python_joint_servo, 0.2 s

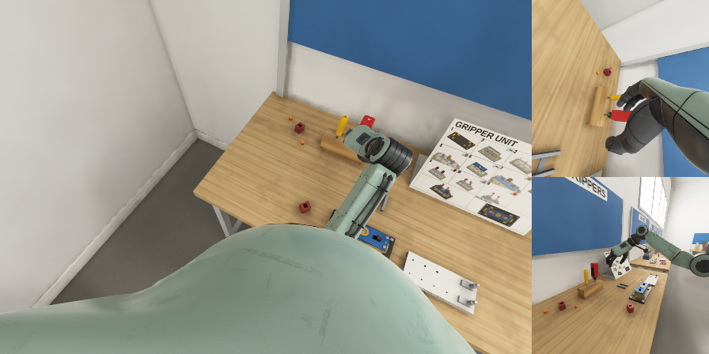R joints 24 15 105 23 -79 -78, 660 -179 245, 39 -42 -82, 69 72 -4, 71, tips 19 12 149, 31 103 150, 8 101 150, -13 48 79. Torso joints 828. Base. Camera 95 16 942, 49 12 -86, 24 -97 0
arm.servo_j([0.410, 0.263, 1.838, 0.398, -1.372, -1.361])
arm.gripper.move(0.071)
arm.move_thumb(0.019, 0.012, 0.149)
arm.move_index(0.031, 0.103, 0.150)
arm.move_middle(0.008, 0.101, 0.150)
arm.move_ring(-0.013, 0.048, 0.079)
torso.move(0.828)
base.move(0.000, 0.000, 0.000)

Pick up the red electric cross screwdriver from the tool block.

arm.servo_j([0.348, 0.389, 1.724, 0.247, -1.392, -1.039])
arm.move_index(0.031, 0.102, 0.150)
arm.move_ring(-0.013, 0.048, 0.080)
